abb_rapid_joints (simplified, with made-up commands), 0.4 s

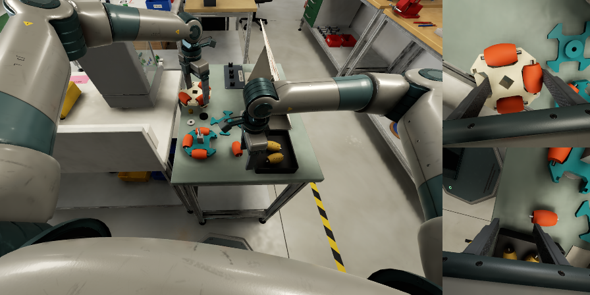R joints 83 22 -93 123 -99 89 -5, 447 -31 68, 1 0 -100, 96 29 0, 72. L joints 98 28 -112 76 -78 74 6, 720 204 88, 0 0 -100, -63 -77 0, 106. Torso joints 757. Base. Head 8 56. Camera 128 11 590, 55 8 -83, 15 -99 0
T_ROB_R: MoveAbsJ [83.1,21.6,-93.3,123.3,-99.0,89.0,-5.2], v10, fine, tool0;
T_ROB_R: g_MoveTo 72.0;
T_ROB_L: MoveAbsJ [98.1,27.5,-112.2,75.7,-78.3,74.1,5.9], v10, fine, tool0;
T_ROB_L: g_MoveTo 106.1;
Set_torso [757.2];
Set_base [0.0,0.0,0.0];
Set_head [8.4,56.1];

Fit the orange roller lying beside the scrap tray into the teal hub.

T_ROB_R: MoveAbsJ [81.8,18.6,-93.5,123.9,-100.3,89.4,5.4], v80, fine, tool0;
T_ROB_L: MoveAbsJ [98.2,27.5,-112.2,75.8,-78.3,74.2,6.0], v10, fine, tool0;
T_ROB_L: g_MoveTo 66.3;
Set_base [0.0,0.1,0.0];
